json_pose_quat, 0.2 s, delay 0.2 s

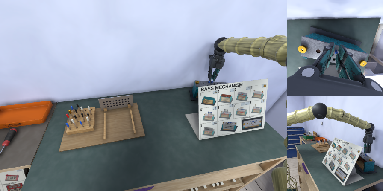R 916 -573 150, -4 -4 -100, -22 -97 5, 15. Base. Head -5 41. Camera 135 -10 693, 75 -7 -65, -9 -100 0
{"arm": {"position": [0.916, -0.573, 0.150], "rotation": [0.023, 0.993, -0.112, -0.018], "gripper": 0.015}, "base": [0.000, 0.000, 0.000], "head": [-0.091, 0.712]}

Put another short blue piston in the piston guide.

{"arm": {"position": [0.905, -0.485, 0.161], "rotation": [0.023, 0.995, -0.096, -0.016]}}
